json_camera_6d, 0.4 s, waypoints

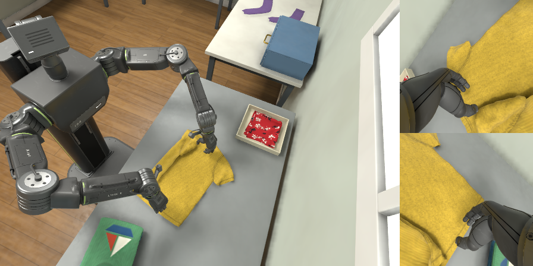R -178 270 929, -42 27 86, 70 70 12, 34, tips 12 16 104, 18 63 105, 4 62 105, -10 63 102, -23 64 92. L 11 66 1075, -42 27 87, -70 -71 -12, 38, tips 13 -14 104, 18 -65 105, 4 -64 105, -11 -65 102, -23 -67 92. Base. Camera 1797, 10 -53 -84
{"right": {"position": [-0.178, 0.270, 0.929], "rotation": [0.570, -0.661, 0.488, 0.705, 0.699, 0.123], "gripper": 0.034, "thumb": [0.012, 0.016, 0.104], "index": [0.018, 0.063, 0.105], "middle": [0.004, 0.062, 0.105], "ring": [-0.010, 0.063, 0.102], "little": [-0.023, 0.064, 0.092]}, "left": {"position": [0.011, 0.066, 1.075], "rotation": [-0.582, 0.655, -0.482, -0.697, -0.707, -0.121], "gripper": 0.038, "thumb": [0.013, -0.014, 0.104], "index": [0.018, -0.065, 0.105], "middle": [0.004, -0.064, 0.105], "ring": [-0.011, -0.065, 0.102], "little": [-0.023, -0.067, 0.092]}, "base": [0.000, 0.000, 0.000]}

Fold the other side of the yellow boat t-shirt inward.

{"right": {"position": [-0.169, 0.249, 0.890], "rotation": [0.545, -0.676, 0.496, 0.820, 0.554, -0.147], "gripper": 0.040, "thumb": [0.012, 0.013, 0.104], "index": [0.018, 0.065, 0.105], "middle": [0.004, 0.066, 0.105], "ring": [-0.010, 0.066, 0.102], "little": [-0.023, 0.068, 0.092]}, "left": {"position": [0.025, 0.041, 1.040], "rotation": [-0.604, 0.640, -0.475, -0.778, -0.602, 0.178], "gripper": 0.042, "thumb": [0.013, -0.013, 0.104], "index": [0.018, -0.067, 0.105], "middle": [0.004, -0.067, 0.105], "ring": [-0.011, -0.068, 0.102], "little": [-0.023, -0.068, 0.092]}, "base": [0.000, 0.000, 0.000]}
